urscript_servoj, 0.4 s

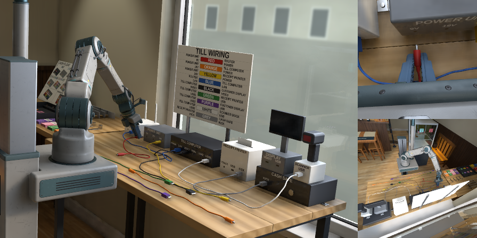R joints -57 53 -23 86 -4 24 48, 595 399 859, 46 0 -89, 2 -100 1, 12. Torso joints 521. Base. Camera -694 -1531 1410, 61 77 -19, 79 -61 7
servoj([-1.0016, 0.9234, -0.3975, 1.4956, -0.0679, 0.4169, 0.8461])
rq_move(228)
set_torso([0.521])
set_base([0.000, 0.000, 0.0000])

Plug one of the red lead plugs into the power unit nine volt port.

servoj([-0.9943, 0.9288, -0.3930, 1.4938, -0.0682, 0.4074, 0.8397])
rq_move(255)
set_base([0.000, 0.000, -0.0002])
